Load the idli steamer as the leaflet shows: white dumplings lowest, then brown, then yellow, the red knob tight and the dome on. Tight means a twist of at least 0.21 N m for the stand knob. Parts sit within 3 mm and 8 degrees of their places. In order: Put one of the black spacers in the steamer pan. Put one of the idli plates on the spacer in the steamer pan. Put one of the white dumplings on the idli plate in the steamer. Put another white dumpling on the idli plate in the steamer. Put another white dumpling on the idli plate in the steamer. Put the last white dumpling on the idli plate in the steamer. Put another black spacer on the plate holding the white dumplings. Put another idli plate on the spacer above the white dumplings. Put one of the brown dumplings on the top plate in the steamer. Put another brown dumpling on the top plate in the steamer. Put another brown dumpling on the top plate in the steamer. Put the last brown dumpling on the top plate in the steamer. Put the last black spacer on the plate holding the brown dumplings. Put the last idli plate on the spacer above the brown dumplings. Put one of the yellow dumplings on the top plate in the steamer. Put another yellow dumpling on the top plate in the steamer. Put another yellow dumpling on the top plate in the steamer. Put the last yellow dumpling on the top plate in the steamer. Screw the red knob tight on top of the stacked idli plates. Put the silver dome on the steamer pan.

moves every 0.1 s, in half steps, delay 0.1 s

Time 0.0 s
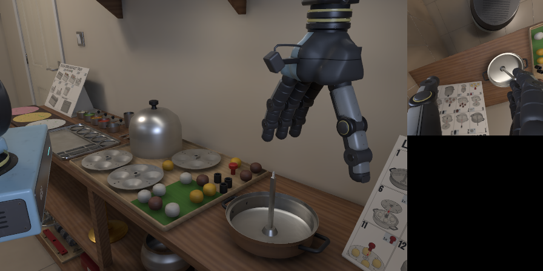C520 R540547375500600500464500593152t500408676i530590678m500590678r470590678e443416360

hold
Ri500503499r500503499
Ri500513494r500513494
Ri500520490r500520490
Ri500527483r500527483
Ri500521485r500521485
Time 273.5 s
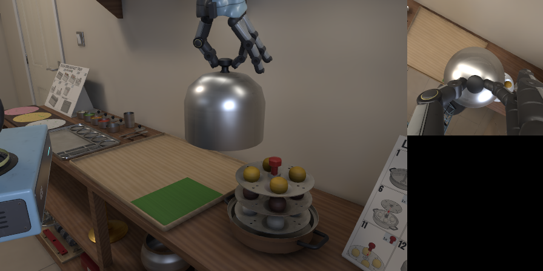C520 R511522460510596526593500464031t500472675i530602674m500526677r470595677e413407390

R572484415
R570488420
R564492423
R556494433
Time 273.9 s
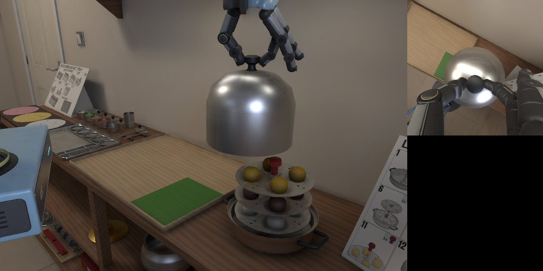C520 R527519441510596526593500464031t500472675i530602674m500526677r470595677e420408390

R548500441
R535508457
R524514470
R513514485
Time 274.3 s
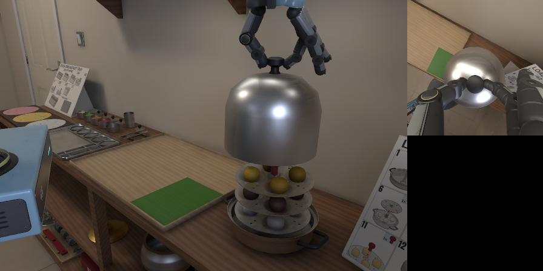C520 R536520431510596526593500464031t500472675i530602674m500526677r470595677e425410390

R506512492
hold
R500500498
hold
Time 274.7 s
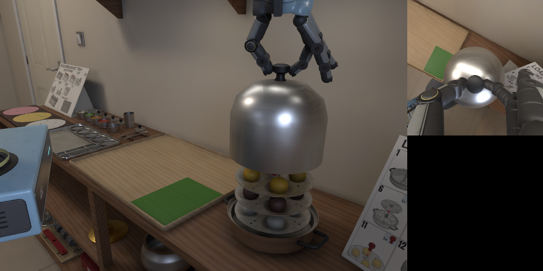C520 R538522429510596526593500464031t500472675i530602674m500526677r470595677e426410391

hold
R498500500498500500500
R499508502496500499500
R499528502
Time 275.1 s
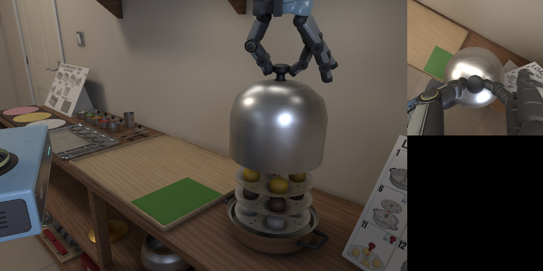C520 R538522429510596525593500464031t500472675i530602674m500526677r470595677e426410391

R500550502
R500572500
R500582500
R498588499
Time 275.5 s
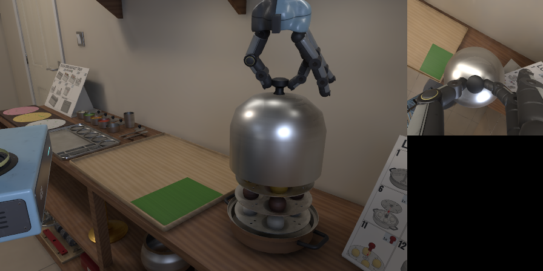C520 R538534430511597524593499464031t500472675i530602674m500526677r470595677e432412394

R500588500
R500582498
R500572498
R498558499
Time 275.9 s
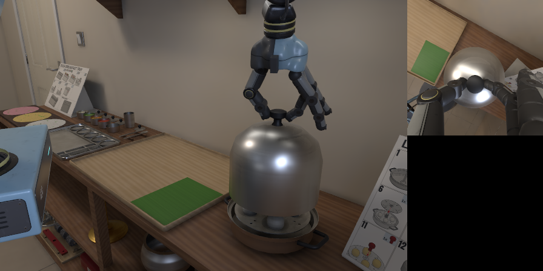C520 R538550430510597524593499464031t500472675i530602674m500526677r470595677e439415397

R498548500
R498536500
R500526498
R500514498
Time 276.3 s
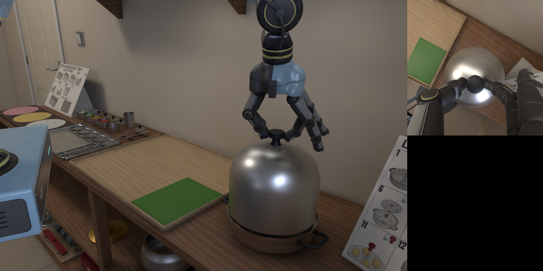C520 R538562430511597524593499464031t500472675i530602674m500526677r470595677e445418399

hold
hold
hold
hold
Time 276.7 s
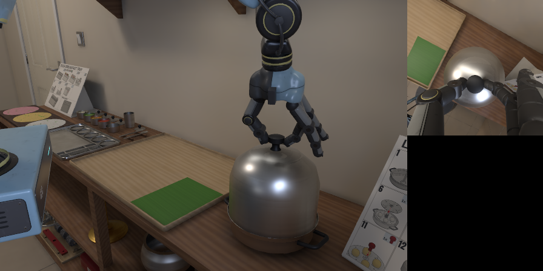C520 R538563429511597524593499464031t500472675i530602674m500526677r470595677e446418399

R500498500
hold
R500500500t500519494i500506497m500470488
Rt500508498i500502499m500487496
R498498500t500499500i500499501m500500501
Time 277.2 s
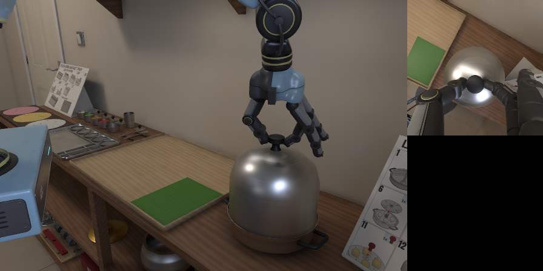C520 R538563429511597524593499464031t500472675i530603673m500526677r470595677e446418399

Rm500501500
R498498500t500499500
R500490500m500500499
R500478500t500498500i500504498m500501499r500505497
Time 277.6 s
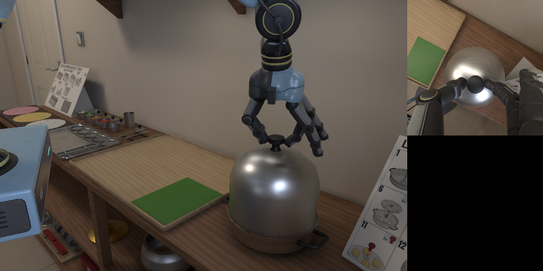C520 R538563429511597524593499464036t500470675i530602674m500529678r470595677e446418399

R495456495t500493500i500508495m500506500r500511494
R489438490t500489500i500514490m500511500r500517491
R476432477t500488500i500510493m500512500r500516490
R463438466t500488500i500513490m500511500r500515489
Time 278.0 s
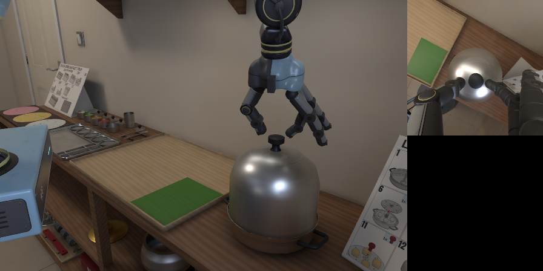C520 R537556429511596524593498464047t500464676i530610669m500534678r470606671e441416397

R458452461t500488500m500510500r500511491
R459464464t500488500i500508493m500510500r500509493
R471476472t500488500m500511500r500505496
R481486482t500487500i500504496m500511500
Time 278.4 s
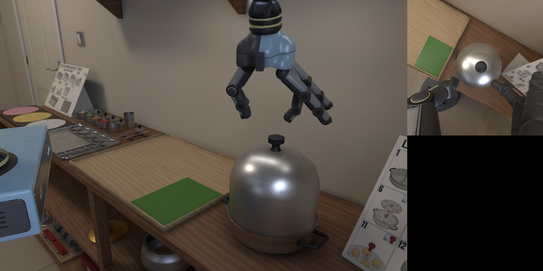C520 R529545422511596524593498463074t500450676i530621661m500548678r470622659e429411390

R491492490i500504496m500509500r500501499
Ri500505496m500506500
hold
Ri500503497
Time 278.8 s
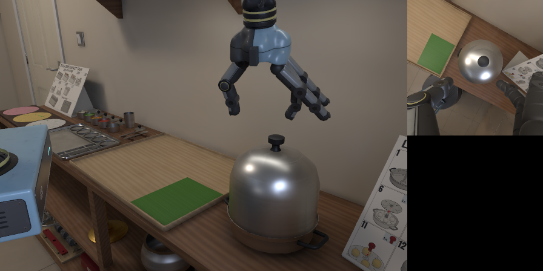C520 R526543419511596524593498463097t500439676i530622660m500559678r470624657e425409388

hold
hold
hold
hold
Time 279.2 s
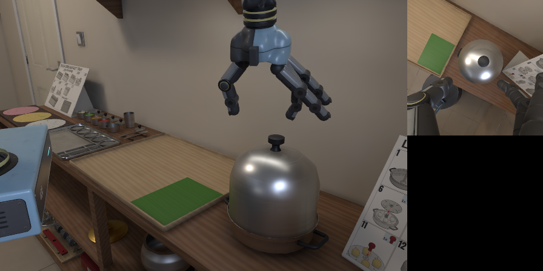C520 R526543419511597524593499464099t500438676i530625657m500560678r470625657e426410388

hold
hold
hold
hold
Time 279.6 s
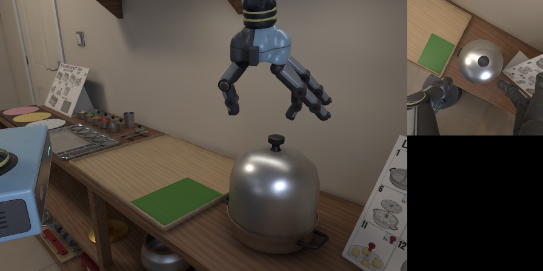C520 R526543419511597524593499464099t500438676i530625657m500560678r470625657e426410388

done
